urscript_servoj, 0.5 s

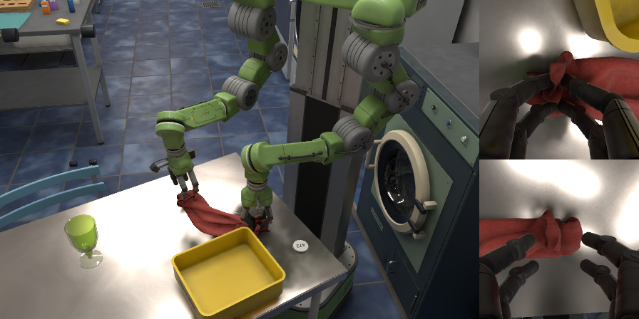R joints 0 -32 79 54 126 140 -124, 417 -197 72, -12 0 -99, -34 -94 4, 51, tips 19 -34 147, 18 34 147, -18 34 147, -18 -34 147. L joints -28 -40 70 69 138 123 -62, 360 52 26, 0 0 -100, 68 -73 0, 2, tips 19 7 146, 18 -11 147, -18 -8 148, -18 6 147. Torso joints 687. Base. Camera 1125 638 1016, -60 -51 -61, -65 76 0
servoj([-0.0031, -0.5526, 1.3862, 0.9478, 2.1948, 2.4464, -2.1620]) # right
rq_move(151) # right
set_thumb([0.019, -0.034, 0.147]) # right
set_index([0.018, 0.034, 0.147]) # right
set_middle([-0.018, 0.034, 0.147]) # right
set_ring([-0.018, -0.034, 0.147]) # right
servoj([-0.4800, -0.6920, 1.2167, 1.2005, 2.4008, 2.1404, -1.0780]) # left
rq_move(251) # left
set_thumb([0.019, 0.007, 0.146]) # left
set_index([0.018, -0.011, 0.147]) # left
set_middle([-0.018, -0.008, 0.148]) # left
set_ring([-0.018, 0.006, 0.147]) # left
set_torso([0.687])
set_base([0.000, 0.000, 0.0000])

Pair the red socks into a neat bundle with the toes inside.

servoj([0.0866, -0.6177, 1.1615, 1.1778, 2.4860, 2.1488, -2.0303]) # right
rq_move(172) # right
set_thumb([0.019, -0.030, 0.147]) # right
set_index([0.018, 0.030, 0.147]) # right
set_middle([-0.018, 0.030, 0.147]) # right
set_ring([-0.018, -0.030, 0.147]) # right
servoj([-0.4785, -0.6899, 1.2156, 1.1987, 2.4019, 2.1395, -1.0793]) # left
rq_move(255) # left
set_thumb([0.019, -0.022, 0.128]) # left
set_index([0.018, 0.031, 0.117]) # left
set_middle([-0.018, 0.035, 0.114]) # left
set_ring([-0.018, -0.035, 0.115]) # left
set_base([0.000, 0.000, 0.0001])
